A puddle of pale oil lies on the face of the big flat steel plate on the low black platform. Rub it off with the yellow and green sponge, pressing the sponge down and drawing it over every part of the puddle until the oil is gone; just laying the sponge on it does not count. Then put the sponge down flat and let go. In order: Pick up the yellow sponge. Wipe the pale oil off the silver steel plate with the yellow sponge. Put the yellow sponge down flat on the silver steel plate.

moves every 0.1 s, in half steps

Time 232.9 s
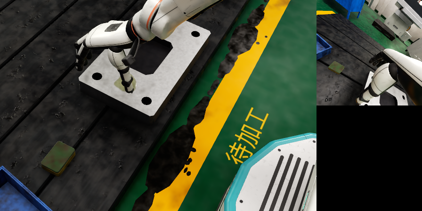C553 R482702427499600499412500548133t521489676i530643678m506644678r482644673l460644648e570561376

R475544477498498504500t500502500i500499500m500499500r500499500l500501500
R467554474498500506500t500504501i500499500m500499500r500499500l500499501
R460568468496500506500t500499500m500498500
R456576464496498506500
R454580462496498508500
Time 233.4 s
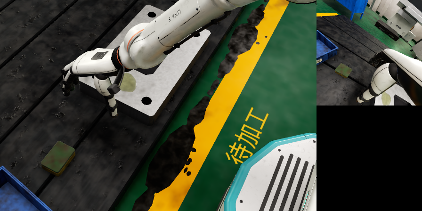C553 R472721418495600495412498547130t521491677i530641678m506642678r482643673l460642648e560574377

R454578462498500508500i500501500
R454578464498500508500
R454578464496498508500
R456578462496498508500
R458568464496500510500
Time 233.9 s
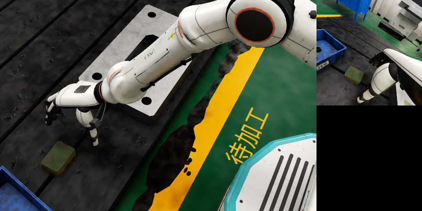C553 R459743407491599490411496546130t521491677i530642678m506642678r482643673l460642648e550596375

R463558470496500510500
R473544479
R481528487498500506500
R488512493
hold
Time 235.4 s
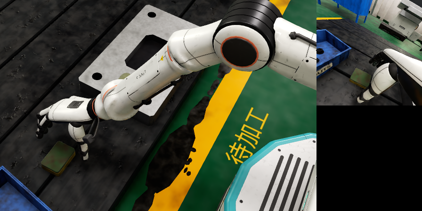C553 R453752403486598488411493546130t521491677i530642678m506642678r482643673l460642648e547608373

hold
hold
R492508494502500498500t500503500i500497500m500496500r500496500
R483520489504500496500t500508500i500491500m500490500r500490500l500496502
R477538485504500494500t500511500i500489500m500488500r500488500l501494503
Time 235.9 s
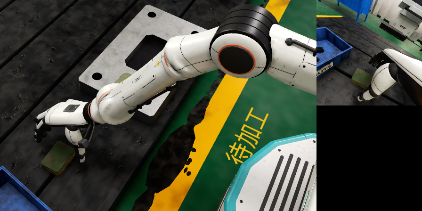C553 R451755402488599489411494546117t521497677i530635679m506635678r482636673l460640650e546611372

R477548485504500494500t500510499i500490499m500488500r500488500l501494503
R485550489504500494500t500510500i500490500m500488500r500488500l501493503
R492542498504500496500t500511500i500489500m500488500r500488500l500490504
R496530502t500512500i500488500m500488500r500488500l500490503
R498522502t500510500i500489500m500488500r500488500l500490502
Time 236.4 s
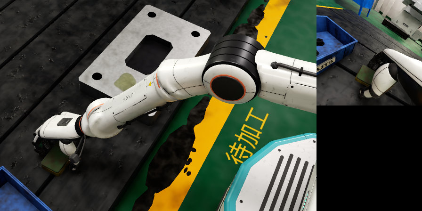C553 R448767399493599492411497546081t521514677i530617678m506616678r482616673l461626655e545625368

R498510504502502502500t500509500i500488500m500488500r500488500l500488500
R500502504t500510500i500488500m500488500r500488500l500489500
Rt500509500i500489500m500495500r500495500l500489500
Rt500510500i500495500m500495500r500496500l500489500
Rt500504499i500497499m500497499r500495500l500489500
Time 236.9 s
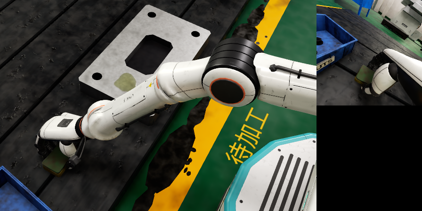C553 R448768400492599492411496546057t522526677i530604678m506603678r482604673l461607655e546627368

Rt501518497i500489498m500492499r500493500l500491500
R500498500t502530493i500482496m500489497r500493500l500494500
Rt502533492i499482496m500489497l500496500
Rt501524494i499486497m500491498r500494500l500495500
Rt500511498i500491499r500493500l500494500
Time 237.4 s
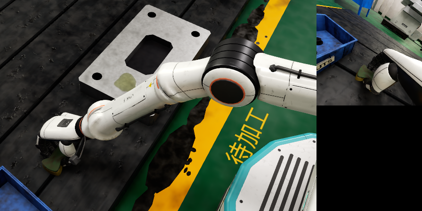C553 R448768400492599492412496546028t524544674i529593676m506594676r482595673l461597655e546627368

Rt499502500i500494500m500495500l500495500
Rt499500500i500496500m500496500r500494499l500496500
Rt499500500m500496500r500495499l500497500
Rt499501500i500497500m500497500l500497500
Rt499502500
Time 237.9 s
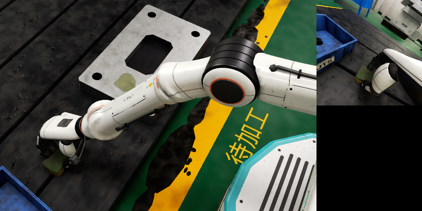C553 R448768400492599492411496546038t523533676i529594678m505592678r482590673l461590655e546627368

Rt499503500i500498500m500498500r500497500
Rt499503500
hold
Rl500499500
R502494500t499505499r501497499
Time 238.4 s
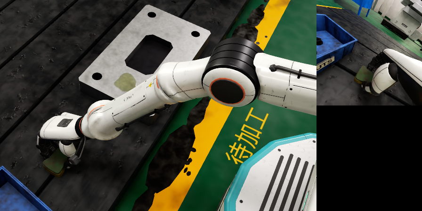C553 R448768400492599492411496546042t523530677i529594678m505593678r482589673l461590655e546627368

R502480500
R502460502
R508436510
R519424519
R529420525
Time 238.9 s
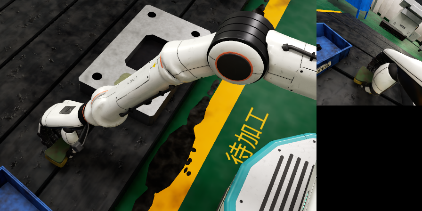C553 R451754404491599493412495547044t522528677i529594678m505592678r482588673l461589655e546613370

R537430530
R546448540498502498500
R558466551498504498500
R569480563
R577490572498502498500
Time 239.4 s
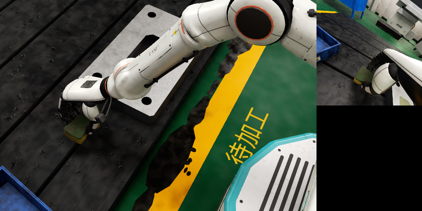C553 R466743418491599493413496548044t522528677i529594678m505592678r482588673l461589655e552598378

R577498572498504500500
R578498574500504500500
R578498576
R578500576500502498500
R576500574
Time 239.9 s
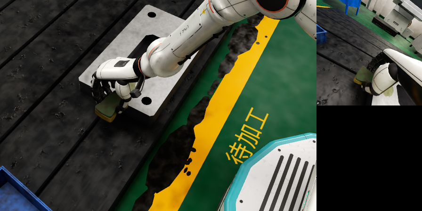C553 R487743438491599493414496550044t522528677i529594678m505592678r482588673l461589655e562594391

R576498576500504500500
R576498578
R576500574500504500500
R575500572500504498500
R567504565
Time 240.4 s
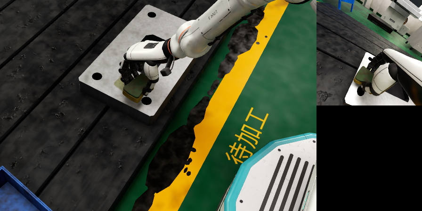C553 R508744459491599493415496553044t522528677i529594678m505592678r482588673l461589655e575595403

R557514557500502500500
R542526540500502500500
R523536523
R511540511
R504532504
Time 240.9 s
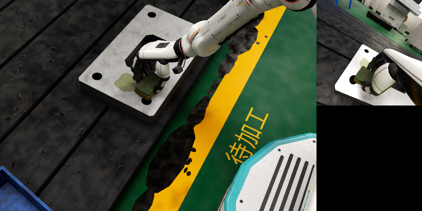C553 R516753467491599492416497554044t522528677i529594678m505592678r482588673l461589655e581604409

R500518502
R500510500
hold
Rr500498500
hold
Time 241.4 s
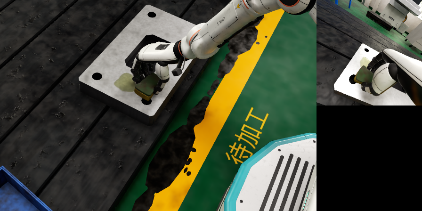C553 R516754467491599493416496554044t523528677i529594678m505592678r482588673l461589655e581606409

R498502500
R490502506
R477502511
R463502518
R455502524
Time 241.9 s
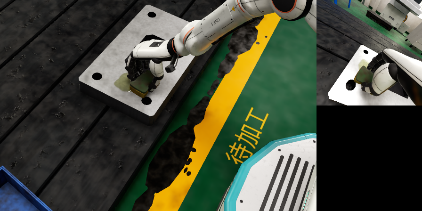C553 R510754470492599493416497554044t523528677i529594678m505592678r482588673l461589655e580609409

R453500526
R451500528
R449502528
R449500528
R449500530
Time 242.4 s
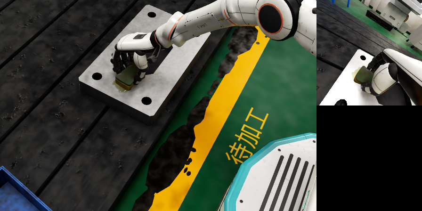C553 R499754477492599492416498554044t523528677i529594678m505592678r482588673l461589655e576621407

R449502526
R449502518
R454502504
R461502484
R470502466
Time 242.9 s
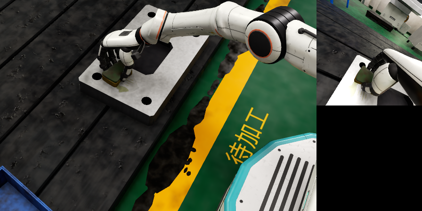C553 R487754480492599493416497554044t522528677i529594678m505592678r482588673l461589655e574634403

R488504459
R508504458
R530504461t499506500
R544504462
R550506466
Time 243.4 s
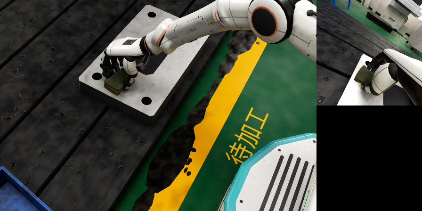C553 R491754470491599494416495554043t522529677i529594678m505592678r482588673l461589655e572620403

R552506464t499506499
R552506462
R552506462498500498500
R552506462
R548504466
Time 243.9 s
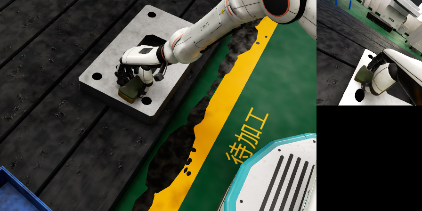C553 R503754463491599494416495554043t522529677i529594678m505592678r482588673l461589655e574608405

R539506472
R529506479
R517506485
hold
hold
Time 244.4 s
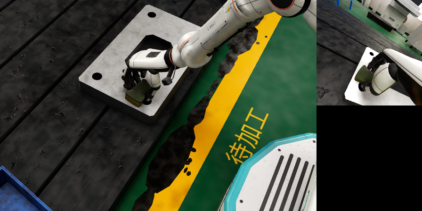C553 R509754459491599494416496554043t522529677i529594678m505592678r482588673l461589655e576605406

R502490494
R500476494
R492460490
R481450481
R466460466
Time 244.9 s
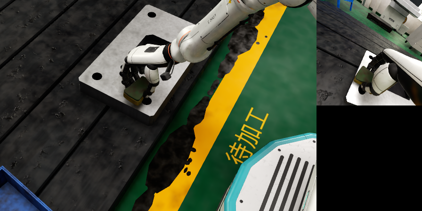C553 R506746456491599494416496554044t522528677i529594678m505592678r482588673l461589655e575597404

R450476450500498500500
R437488437500496500500
R429494430
R425496428498496500500
R427496428
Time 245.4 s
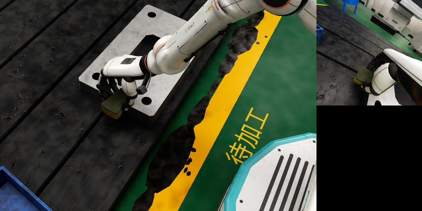C553 R488744438492599493415497552044t522528677i529594678m505592678r482588673l461589655e565594394

R427496428500496500500
R427498428
R427498430
R427498430500496502500
R429500430
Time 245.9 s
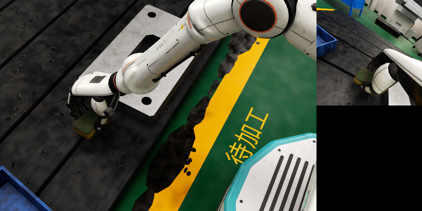C553 R468744419492599492413497549044t522528677i529594678m505592678r482588673l461589655e554596381

R429504430
R439512441502496500500
R445524447
R454540456500498502500
R468550466500498502500
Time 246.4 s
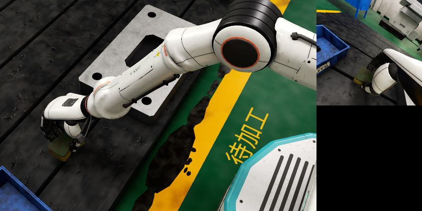C553 R452751404493599492412498547044t522528677i529594678m505592678r482588673l461589655e546606371

R477556477500498502500
R481558485
R488554491
R494542498
R496530502
